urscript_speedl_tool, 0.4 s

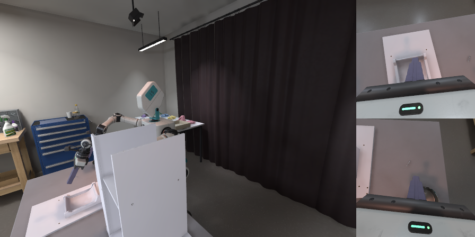R -786 566 1170, -43 87 -24, -49 0 87, 0. L -672 544 791, -45 87 -19, -56 -11 82, 0. Base. Camera 703, -1 22 98, 100 3 0

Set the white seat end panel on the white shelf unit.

speedl(in_tool([0.000, 0.000, 0.000, 0.00, 0.00, 0.00]), a=5) # right
rq_move(255) # right
speedl(in_tool([0.000, 0.000, 0.000, 0.00, 0.00, 0.00]), a=5) # left
rq_move(255) # left
set_base([0.017, 0.000, 0.048])
